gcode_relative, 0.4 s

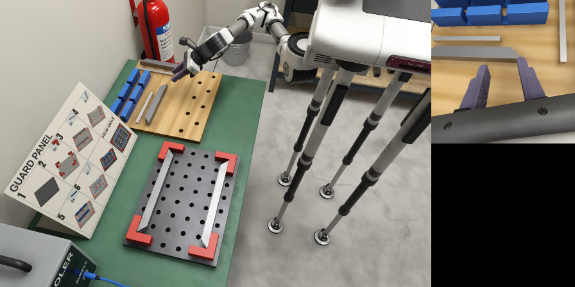R 713 77 121, 71 24 -67, 31 -95 -1, 37. Base. Camera 280 952 999, 16 -55 -82, -96 -29 0

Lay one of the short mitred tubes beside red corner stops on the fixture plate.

G91 G1 X53.3 Y-79.0 Z-0.7 A-0.4 B0.3 C-12.3 S36.9
